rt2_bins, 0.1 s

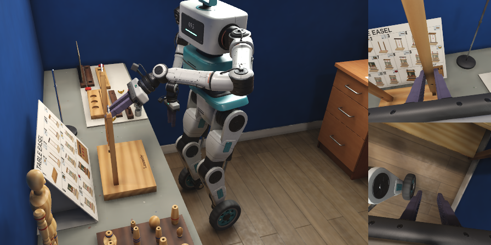R 70 -340 486, 0 0 -100, 0 -100 0, 42. L 632 225 1012, 80 -18 -57, -21 -98 0, 23. Base. Camera 954 1382 1728, -42 -73 -54, -88 48 3

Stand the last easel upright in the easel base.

0 128 128 128 128 128 128 170 128 128 125 128 128 128 255 128 128 128
